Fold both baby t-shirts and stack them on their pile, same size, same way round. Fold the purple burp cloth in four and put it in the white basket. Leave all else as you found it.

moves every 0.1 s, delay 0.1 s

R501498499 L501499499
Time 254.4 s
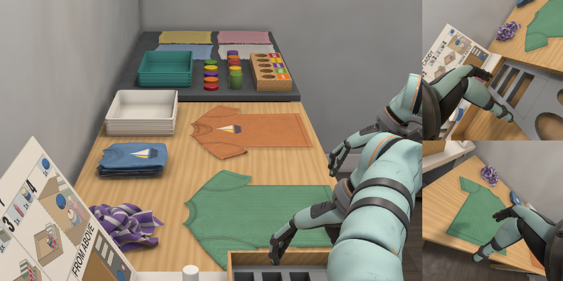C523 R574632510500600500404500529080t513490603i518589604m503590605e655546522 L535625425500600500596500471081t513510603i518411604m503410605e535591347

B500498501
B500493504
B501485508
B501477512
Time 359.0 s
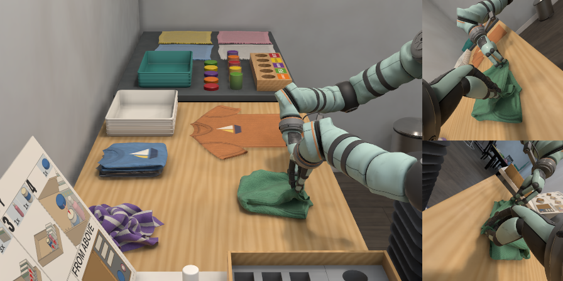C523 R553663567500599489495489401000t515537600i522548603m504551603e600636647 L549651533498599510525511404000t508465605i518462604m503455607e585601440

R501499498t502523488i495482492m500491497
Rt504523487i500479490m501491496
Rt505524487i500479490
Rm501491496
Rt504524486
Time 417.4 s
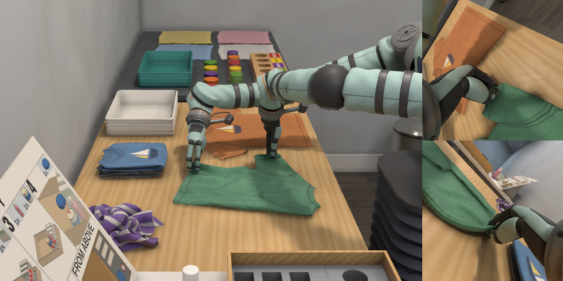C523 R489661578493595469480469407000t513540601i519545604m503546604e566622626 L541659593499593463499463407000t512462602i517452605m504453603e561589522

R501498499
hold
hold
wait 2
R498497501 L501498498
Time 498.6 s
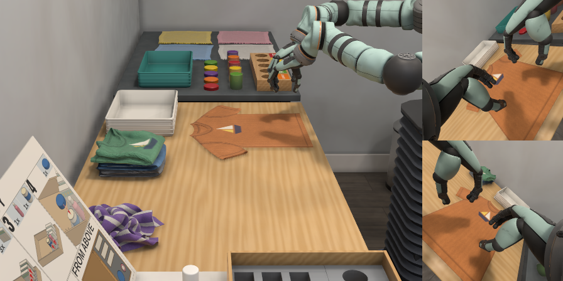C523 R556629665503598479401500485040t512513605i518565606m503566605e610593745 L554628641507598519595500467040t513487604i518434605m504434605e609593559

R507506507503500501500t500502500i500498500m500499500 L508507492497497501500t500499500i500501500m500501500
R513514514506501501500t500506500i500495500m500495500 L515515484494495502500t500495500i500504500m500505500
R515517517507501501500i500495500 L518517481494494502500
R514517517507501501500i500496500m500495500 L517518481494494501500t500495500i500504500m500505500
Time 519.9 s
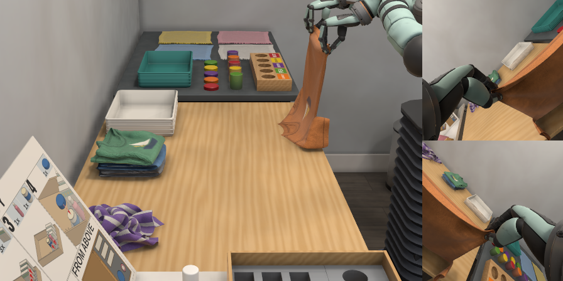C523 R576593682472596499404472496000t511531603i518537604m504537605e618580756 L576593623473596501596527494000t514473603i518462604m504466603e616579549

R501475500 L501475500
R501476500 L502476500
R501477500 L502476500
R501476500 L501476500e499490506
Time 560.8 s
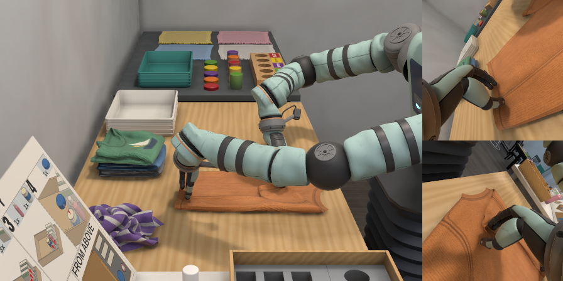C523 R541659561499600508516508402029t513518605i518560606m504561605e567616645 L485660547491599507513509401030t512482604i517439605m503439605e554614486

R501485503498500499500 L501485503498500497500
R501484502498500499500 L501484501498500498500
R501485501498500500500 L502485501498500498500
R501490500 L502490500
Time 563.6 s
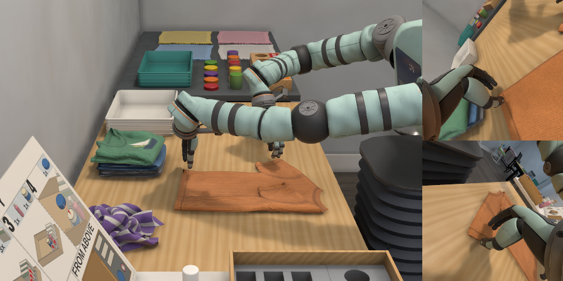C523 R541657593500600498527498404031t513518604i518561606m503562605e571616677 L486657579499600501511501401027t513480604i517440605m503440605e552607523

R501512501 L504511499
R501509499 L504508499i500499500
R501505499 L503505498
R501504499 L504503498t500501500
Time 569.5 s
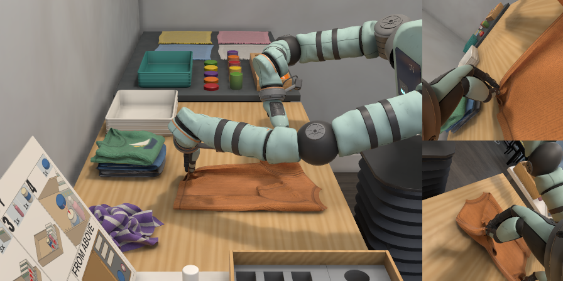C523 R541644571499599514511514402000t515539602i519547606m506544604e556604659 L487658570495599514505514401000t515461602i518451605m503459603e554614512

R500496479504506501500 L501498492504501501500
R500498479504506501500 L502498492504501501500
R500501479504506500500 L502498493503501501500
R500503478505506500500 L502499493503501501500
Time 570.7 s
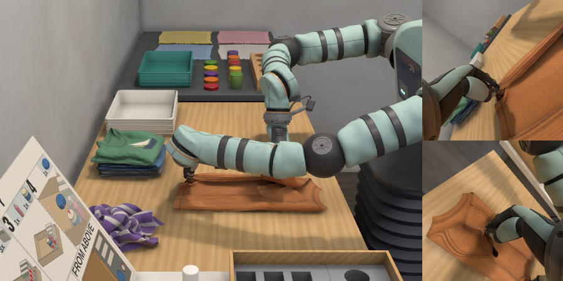C523 R540650548504595532489532406000t515539602i519547606m506544604e551598629 L486659562493596527501527404000t515461602i518451606m504458603e556618506

R501510489503504500500 L502500497502501501500
R500510490503505500500 L502500498502501500500
R500510490503505500500 L502500498502501500500
R500511491503504500500 L502500498502501500500
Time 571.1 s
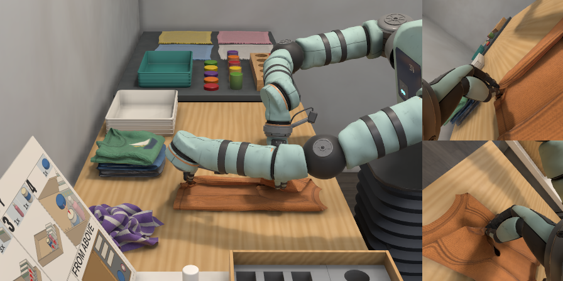C523 R540655543507593536483537409000t515539602i519547606m506544604e552600622 L486660561493595530500530405000t515461602i518451606m504458603e556619506

R500511493502504500500 L502500498502500500500
R501506496 L502499499
hold
hold
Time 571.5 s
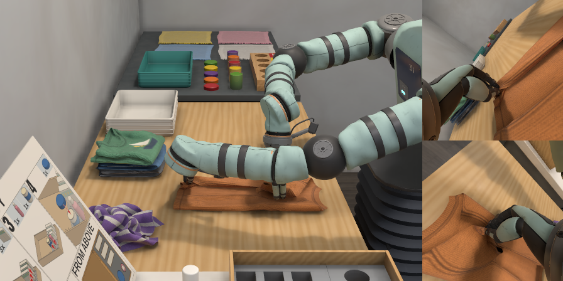C523 R539659541509592538479539410000t515539602i519547606m506544604e553601617 L486661560493594533499533405000t515461602i518451606m504458603e556619506

hold
hold
R501499501
R501499502 L502498502
hold
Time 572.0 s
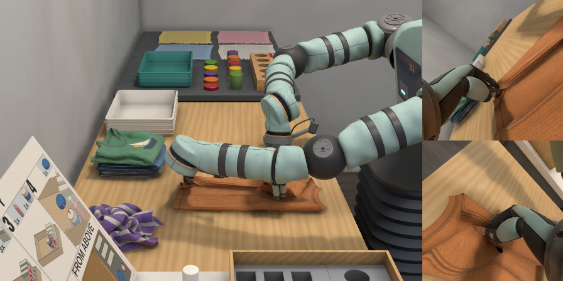C523 R539659541509592538479539410000t515539602i519547606m506544604e553601617 L486661560493594532499532405000t515461602i518451606m504458603e556619506

hold
hold
R501498499496500501500t502523486i497479489m498492495 L503498499497500500500t502476485i498523489m500505497
R500498498491500503500t500511495i498487495m498496498 L504497498493500500500t500488494i499514494m500500499
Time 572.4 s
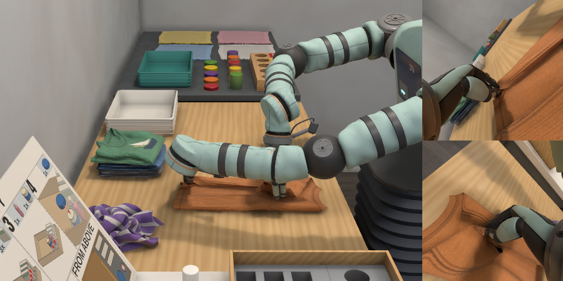C523 R539659541509592537479538410000t515539602i519547606m506544604e553601617 L486661560493595532499532405000t515461602i518451606m504458603e556619506

R500499498488500503500t499492501i499502499m498506500 L503497498490500500500t498507501i499500499m500491502
R500499498487500503500t498491503i499502500m499505501 L502498498488500500500t498509502i499500500m500493503
R500499499486501503500t498484502i498508499m499511501 L502498497488500499500t498516502i499494500m500487503
R501499499486500503500t499490502i499504500m499505501 L502498497489500499500t499510501i500497500m500494501
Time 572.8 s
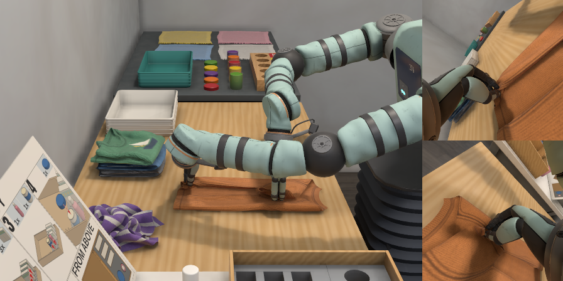C523 R539659539504598520477520405003t513533604i518548605m504548605e553606624 L486661558493598517499517401003t513467603i518451605m503452605e555617505

R501498498487500503500t500490500i500507500m499507500 L501498498489500499500t499510501i500493500m500492500
R501498498487500503500t500492500i500508500m500508500 L502497497489500499500t500509500i500492500m500492500
R501498496488500503500 L502497496490500500500t500507500
R501498495490500502500 L502498494492500500500m500496500
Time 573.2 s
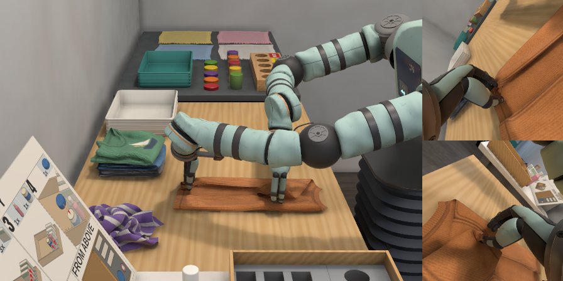C523 R539659537500600500477500403024t512521604i518557605m503558605e554613632 L486661556495600500499500400025t513479604i518442605m503441605e554614507

R501499493494500501500 L502498492494500500500
R501499491497500501500 L502498491495500500500
R501499490 L502498491e499494498
R501498490 L502497491
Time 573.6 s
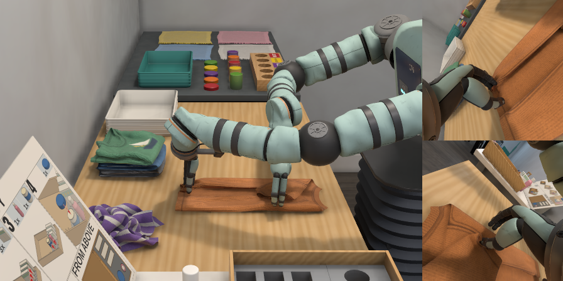C523 R538659533498600492477492403029t512519604i517560605m504561605e556617632 L486661552495600492499492400030t513482604i518439605m503439605e553612506

R502495491 L502494491501500499500
R502491493501500500500t501501500i500499500m500499500 L502491493502500498500t500499500m500501500
R501487496502500500500t501504500 L501486495502500498500t500495499i500503499m500502499
R501484499503500499500t500501500 L502483497502500498500t500499500i500501500m500501500
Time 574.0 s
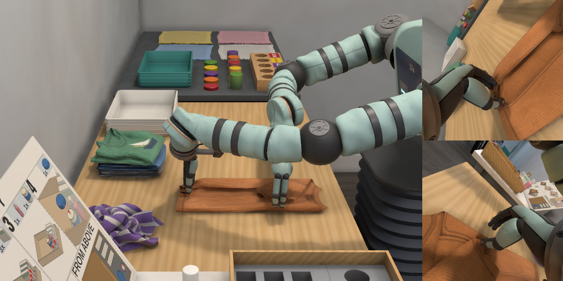C523 R539657530498600493477493403028t513519604i517560605m504560605e555615628 L486658549497600494499494400030t513482604i518439605m503439605e553610504

R501483500 L502483498502500498500t500497500i500503500m500501500
R501484500502500500500t500498500 L502484499502500498500t500502501i500499501
R501489501 L502489500
Li500499500
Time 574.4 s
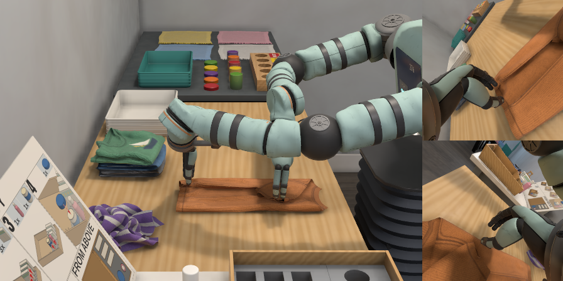C523 R538651529499600497477496403027t513519604i517559605m504560605e554610626 L486652548500600497499497400027t513480604i518441606m503441605e552607503

hold
hold
R499497509500504499500t500502500 L502497497500493499500t500499500i500501500
R497495518500509499500t501508499i500496500m500498500 L503496494500486499500
R496494521501510499500t500502500i500499500m500499500 L504496493501484499500
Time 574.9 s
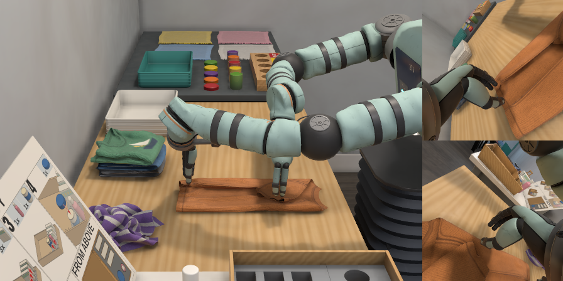C523 R538650531500600497475497403028t513519604i517559605m504560605e553609628 L486652547500600497503497400028t512481605i518441605m503441605e553607502

R496494521501510499500t500508498i500495499m500497499 L504495493501484499500
R496494521500510499500t499497500i500501500m500500501 L503495493500484500500
R495494522500510499500m500500501 L503496494500484499500
R495494522501510499500t500495501 L503496494501484499500
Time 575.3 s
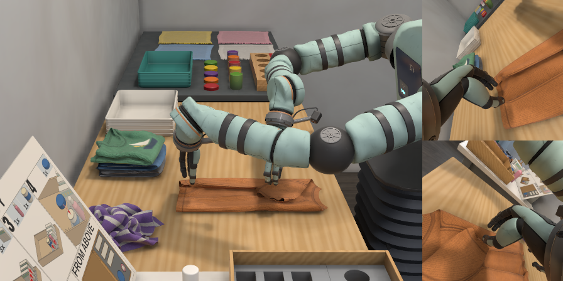C523 R536648540500600497460498408019t513525603i517556605m504558605e553608636 L487650544502600497528497404027t513480605i518442605m503441605e556610492

R495494522501510499500 L503496493501484499500
R496494521501510498500 L503495493500485499500
R495495520501510498500 L502496493500485499500
R487496519500511499500 L502497492501484499500
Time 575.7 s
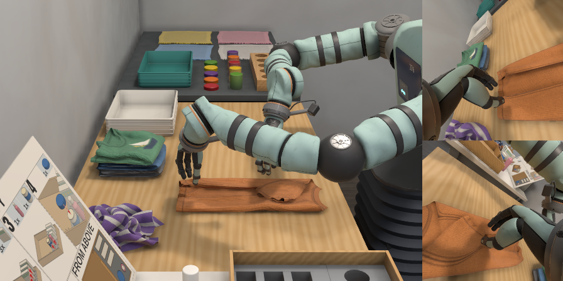C523 R534646549502600498446499416025t513520604i517558605m504559606e553606644 L488649541504600499550497413027t513480605i518442605m503441605e559610484

R479498519499513499500 L503497492501483499500
R476499518499514498500 L503498491501483499500
R475499517500514498500 L502499492501483499500
R475498518500514499500 L502499492501483499500
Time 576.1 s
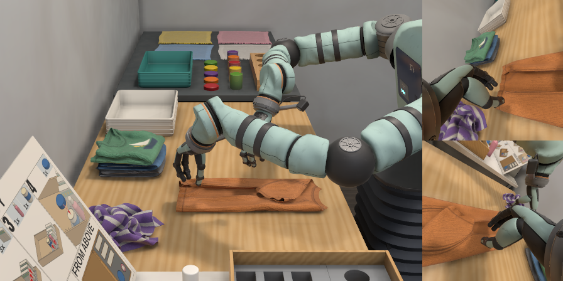C523 R525646557504600496431500428025t513520604i517558605m504559606e554604649 L488649537506600502570497429027t513480605i518442605m503441605e562609479

R475498518499515499500 L503498491501483499500
R476498518499515499500 L503498492501483499500e504495492
R476499516499514499500t500499500i500502500m500501499 L502498493502483499500t500501500i500499500
R474501507499511500500 L499499497502487500500
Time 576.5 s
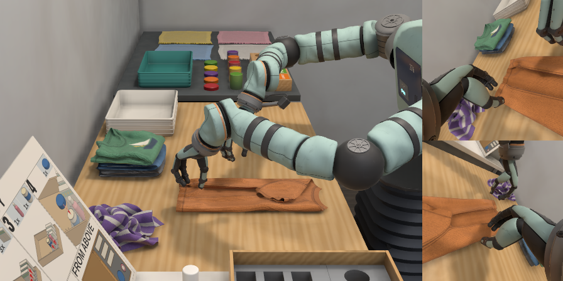C523 R514646565506600494417502445025t513520604i517558605m504559606e554603652 L489649534507600505586497449027t513480605i518442605m503441605e564608474

R472504497499508500500 L496502500501490500500
R470505492499507500500 L494503502501491500500
R470505491499508500500 L494503502501492500500
R471504491499508500500 L494502502501492500500
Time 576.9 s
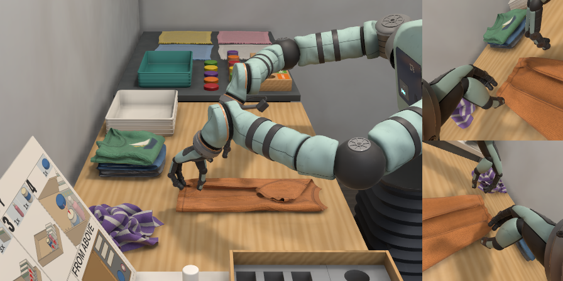C523 R501648565506599492410502457027t513519604i517560605m504559605e553604646 L487650533506599509594497465028t512481605i518441605m503441605e564608474

R472504492499507501500 L495502503501491501500
R472504492499507501500 L495502503501491501500
R473505492499507501500 L495503502501492500500
R482508494500505500500 L495507502501494499500
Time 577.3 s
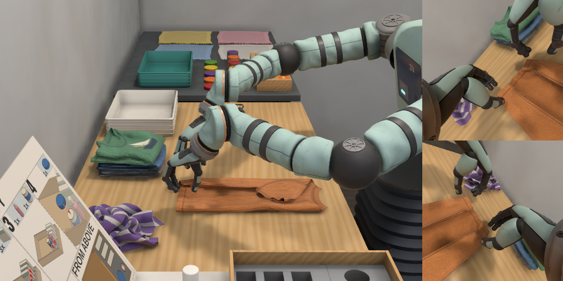C523 R488650562506599490405503468027t513519604i517560605m504559605e552604634 L484652534504599511598498478028t512481605i518441605m503441605e563609477

R492511496500502499500 L496510502500497498500
R496511497500501499500 L497511502499498498500
R497511498501501499500 L497511503499498499500
R500510499 L499509502
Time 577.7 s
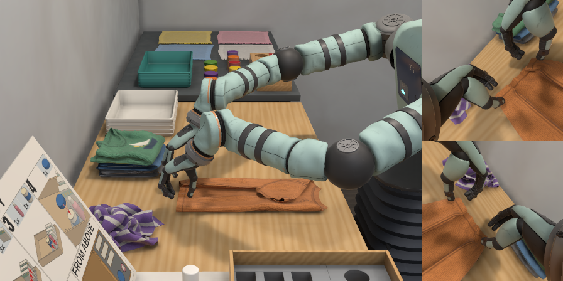C523 R482655559508599489404505473027t513519604i517560605m504559605e552605625 L482656535506599512599496484028t512481605i518441605m503441605e561611480

R502508500500500500500 L501506501
R502507501 L501505500500500500500
R502507501 L501504501
R502505501 L501504501
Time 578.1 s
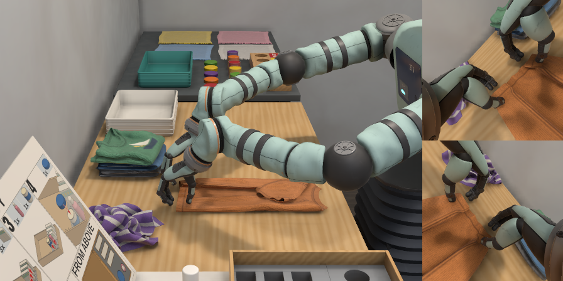C523 R481660559508599490404505473027t513519604i517560605m504559605e553607622 L481660535507599512599495485028t512481605i518441605m503441605e561613482

R501503501 L501503501
R502502501 L502502501
R502502502 L502502501
hold
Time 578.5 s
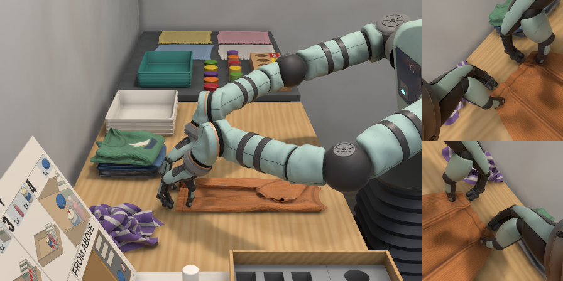C523 R481663559508599490404505473028t513519604i517560605m504559605e554608621 L481662535507599512599495485028t512481605i518441605m503441605e561614482

L501501501
Lm500499500
R501500501m500500501
Rt500499501
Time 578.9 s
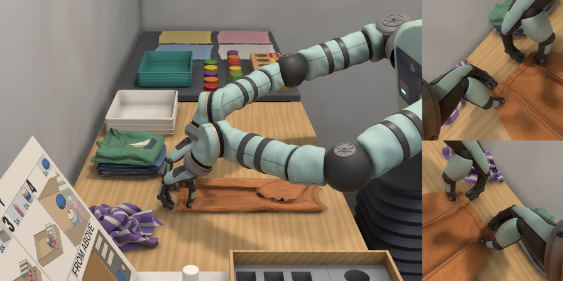C523 R481663559508599490404505473027t513520604i517560605m504559605e554609621 L481663535507599512599495485028t512481605i518441605m503441605e561614482

Rm500501501
R502500501499500501500
R503500501499500503500t500501500i500498500m500499500 L501500501500500501500t501498500i500502500m500501501
R503500502t500504499i500499500 L502500501t501495499i500504499m500501500
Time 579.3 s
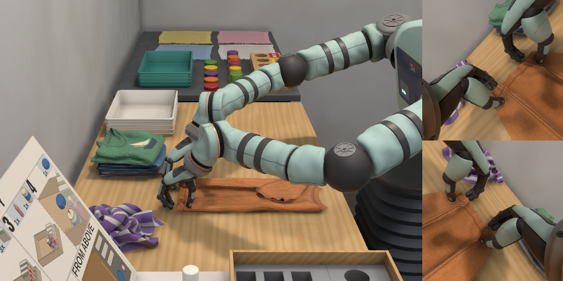C523 R481663559507599489404504473027t513520605i517560605m504559605e554609621 L481663535507599512599495485028t512481605i518441605m503441605e561614482

R503500502t500510498i500495499m500497499 L503500500t501488497i500508498m500503499
R503500502t501520494i500489497m500494498 L503500500t502478493i500513496m500507498
R503500502t500502500i500497500m500496500 L503500500t502478492i499513496m500507498
R504499501i500499502 L503499500t503475488i499516494m501510497
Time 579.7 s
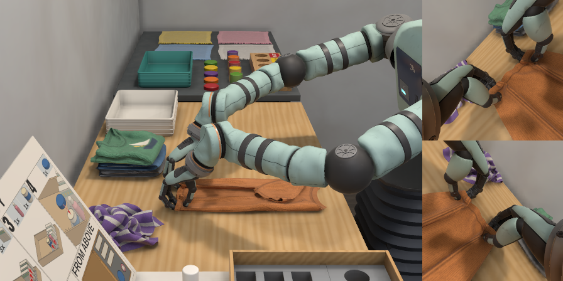C523 R482663559506599489404503473009t513532602i517552603m504555604e554609624 L482663535506599512599496485006t514467601i518451603m503445604e562614482

R504498501t500501500i500500501m500499500 L504498500t503479490i499515494m501509497
R504498502t502517494i500488496m500494498 L504497500i500516493
R505499502t504529485i499480490m500489495 L504498501t503478488i500518492m500506498
R504499502i499483492 L503498501t503478488i498519492m500507498
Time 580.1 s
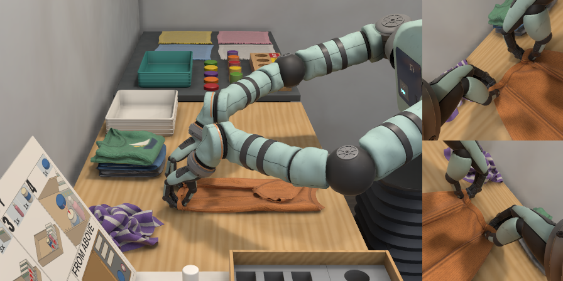C523 R483663559506599489404503473001t514536601i517549604m504551604e554610625 L483663534506599512599496485000t514461600i521453603m504451602e562614480

R503498502t503523487i500483492m500492497 L503498500
R504497501i503483493 L504498500t504479488m500508497
R504498501i502482492 Li497517492m500509497
R504498502t503523487i500481492m501494498 L503498501t505478487i497518491
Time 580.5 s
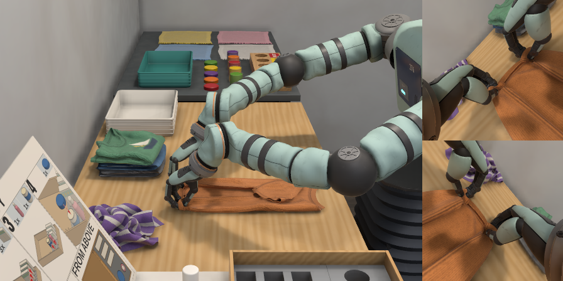C523 R484663560506599489404503473000t514538601i516550604m503547602e554610627 L484663534506599512599496485000t512461600i519454603m504451603e563614480

Ri500480491m501494498 L504498500m500510496
R503498501t503522487m501493497 L503499500t505477487i497518491
Ri495482491 Lm501510496
Ri499480490m501491496 Li498519490
